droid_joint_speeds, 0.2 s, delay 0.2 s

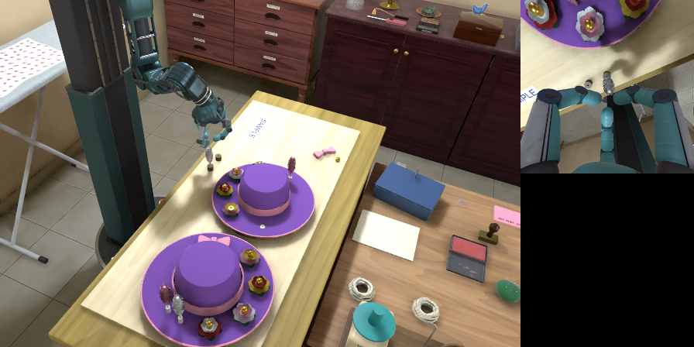R joints 29 -2 124 36 -100 129, 367 -89 128, 0 -1 -100, -82 -57 0, 20, tips 0 -18 136, 16 9 137, -16 9 137. Torso joints 837. Base. Camera 931 -1026 1001, -28 68 -68, 90 42 5

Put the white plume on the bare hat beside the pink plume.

[-0.01, 0.00, -0.01, 0.00, 0.01, 0.00, 0.86, 0.000, 0.000, 0.000, 0.000, 0.000, 0.000, 0.000, 0.000, 0.000, 0.000, 0.000, 0.000, 0.00]
